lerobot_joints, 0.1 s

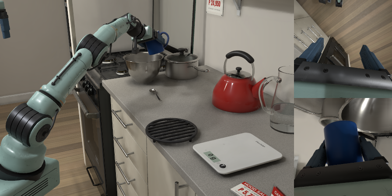R joints 2 42 16 41 -59 41 12, 692 -283 202, 81 -22 -54, 6 95 -30, 80. L joints 31 -20 46 87 -7 104 10, 206 173 313, 0 0 -100, 0 100 0, 94. Torso joints 297. Camera -748 -862 545, 85 37 -37, 39 -92 -3
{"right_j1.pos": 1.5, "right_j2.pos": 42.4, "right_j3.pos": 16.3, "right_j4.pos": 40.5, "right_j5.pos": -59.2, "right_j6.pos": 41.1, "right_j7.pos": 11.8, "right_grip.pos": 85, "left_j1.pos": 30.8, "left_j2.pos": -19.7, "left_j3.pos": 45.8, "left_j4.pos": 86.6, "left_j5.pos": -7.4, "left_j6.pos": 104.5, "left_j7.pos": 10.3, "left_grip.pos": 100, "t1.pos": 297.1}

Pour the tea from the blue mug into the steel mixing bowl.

{"right_j1.pos": -2.8, "right_j2.pos": 41.9, "right_j3.pos": 9.0, "right_j4.pos": 43.7, "right_j5.pos": -68.3, "right_j6.pos": 41.0, "right_j7.pos": 14.3, "right_grip.pos": 75, "left_j1.pos": 30.7, "left_j2.pos": -19.8, "left_j3.pos": 45.7, "left_j4.pos": 86.6, "left_j5.pos": -7.4, "left_j6.pos": 104.4, "left_j7.pos": 10.2, "left_grip.pos": 100, "t1.pos": 297.2}
